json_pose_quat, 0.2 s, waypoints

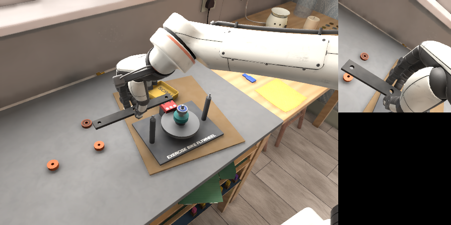R 591 286 156, 1 1 -100, 100 5 1, 21, tips 21 43 176, 33 85 178, 8 85 177, -14 60 80, -31 59 73. Base. Camera 125 488 641, 59 -40 -70, -50 -86 7
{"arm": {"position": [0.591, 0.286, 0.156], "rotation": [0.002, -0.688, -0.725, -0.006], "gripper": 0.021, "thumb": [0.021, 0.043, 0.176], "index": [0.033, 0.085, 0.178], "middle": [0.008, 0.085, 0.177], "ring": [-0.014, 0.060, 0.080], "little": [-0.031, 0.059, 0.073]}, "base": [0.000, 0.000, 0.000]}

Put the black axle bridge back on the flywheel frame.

{"arm": {"position": [0.583, 0.234, 0.167], "rotation": [0.001, -0.689, -0.725, -0.001], "gripper": 0.006, "thumb": [0.023, 0.067, 0.168], "index": [0.031, 0.072, 0.174], "middle": [0.008, 0.073, 0.173], "little": [-0.030, 0.059, 0.073]}}
